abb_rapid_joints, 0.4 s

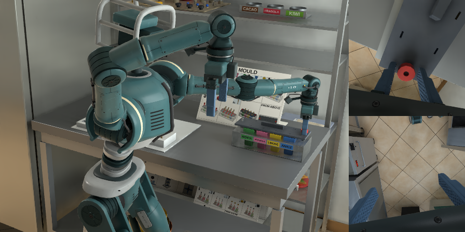R joints -16 141 43 82 -41 108 -153, 387 -294 492, 0 0 -100, 0 100 0, 110. L joints 87 17 88 27 94 89 138, 569 533 121, 0 0 -100, -4 100 0, 39. Torso joints 420. Base. Camera 680 -1477 930, -30 88 -36, 94 33 2
T_ROB_R: MoveAbsJ [-15.7,141.4,42.6,82.0,-41.1,108.1,-152.6], vmax, fine, tool0;
T_ROB_R: g_MoveTo 110.0;
T_ROB_L: MoveAbsJ [86.6,17.2,88.1,26.8,93.9,88.5,138.1], vmax, fine, tool0;
T_ROB_L: g_MoveTo 39.0;
Set_torso [420.2];
Set_base [0.0,0.0,0.0];

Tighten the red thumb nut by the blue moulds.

T_ROB_L: MoveAbsJ [86.7,17.3,88.4,26.6,93.7,88.5,154.3], vmax, fine, tool0;
T_ROB_L: g_MoveTo 23.0;
Set_base [-0.1,-0.1,0.0];
